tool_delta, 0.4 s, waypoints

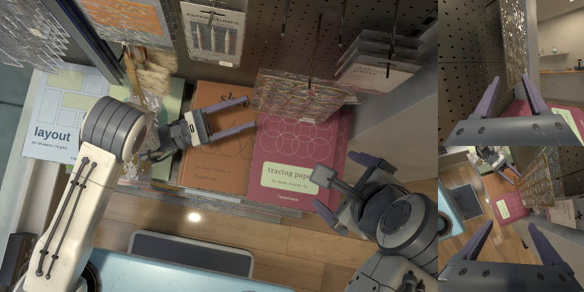R 180 637 47, -5 96 29, 58 -20 79, 80. L 62 914 223, 93 -26 26, 27 0 -96, 49. Camera 1212, 0 99 16, 100 0 0

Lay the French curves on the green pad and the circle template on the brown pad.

R500500500 L501508523491500497496
